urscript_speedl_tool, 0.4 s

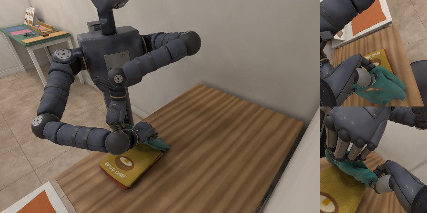R -91 572 560, 15 94 31, 42 -34 84, 5, tips 20 43 122, 20 64 126, 4 60 125, -12 56 122, -28 58 109. L -200 544 622, 13 94 32, 35 -34 87, 0, tips 19 -46 122, 22 -62 127, 4 -57 125, -12 -51 122, -27 -53 109. Base. Camera 1509, -3 59 81, 100 5 0

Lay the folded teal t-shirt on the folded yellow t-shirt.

speedl(in_tool([0.010, -0.061, 0.017, -0.01, 0.01, -0.03]), a=5) # right
rq_move(255) # right
set_thumb([0.000, 0.000, 0.000]) # right
set_index([0.000, 0.000, 0.000]) # right
set_middle([0.000, 0.000, 0.000]) # right
set_ring([0.000, 0.000, 0.000]) # right
set_little([0.000, 0.000, 0.000]) # right
speedl(in_tool([0.016, -0.068, 0.019, 0.00, 0.00, 0.00]), a=5) # left
rq_move(255) # left
set_thumb([0.000, 0.000, 0.000]) # left
set_index([0.000, 0.000, 0.000]) # left
set_middle([0.000, 0.000, 0.000]) # left
set_ring([0.000, 0.000, 0.000]) # left
set_little([0.000, 0.000, 0.000]) # left
set_base([0.000, 0.000, 0.000])
